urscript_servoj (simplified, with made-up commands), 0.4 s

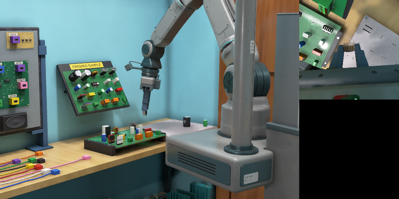R joints 14 32 19 107 -7 37 -41, 568 27 100, 9 10 -99, 75 -67 0, 23. Torso joints 510. Base. Camera -937 1014 407, 82 -55 -15, -56 -83 0
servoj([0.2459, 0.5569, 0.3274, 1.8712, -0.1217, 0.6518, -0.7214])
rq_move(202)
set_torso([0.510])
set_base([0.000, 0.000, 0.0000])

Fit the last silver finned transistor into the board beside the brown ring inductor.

servoj([0.0148, 0.5112, 0.2103, 1.9286, -0.0931, 0.5895, -0.2968])
rq_move(255)
set_base([0.000, 0.000, 0.0003])
